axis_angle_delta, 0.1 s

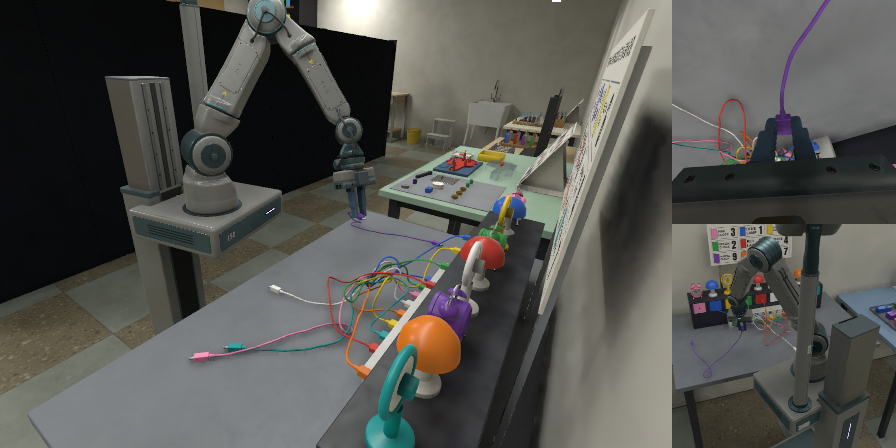R 476 108 151, 28 -20 -94, 58 81 -1, 17. Camera 729 -751 526, -32 85 -42, 93 37 4

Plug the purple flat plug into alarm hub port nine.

position: -1.9 -6.2 0.4; rotation: -0.70 0.64 -0.31 0.3; gripper: 0.0
